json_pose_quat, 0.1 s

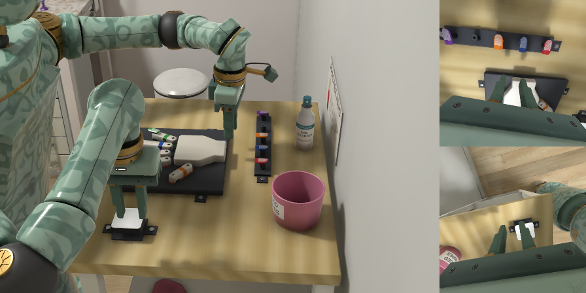R 424 -198 102, 1 1 -100, -100 0 -1, 27. L 576 122 68, 0 1 -100, -13 -99 -1, 28. Base. Camera 638 -901 725, -7 82 -57, 100 7 -2
{"right": {"position": [0.424, -0.198, 0.102], "rotation": [0.005, -0.706, 0.708, 0.001], "gripper": 0.027}, "left": {"position": [0.576, 0.122, 0.068], "rotation": [0.003, -0.998, 0.068, 0.002], "gripper": 0.028}, "base": [0.000, 0.000, 0.000]}

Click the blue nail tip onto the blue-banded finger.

{"left": {"position": [0.627, 0.111, 0.068], "rotation": [0.000, -1.000, 0.022, -0.006]}}
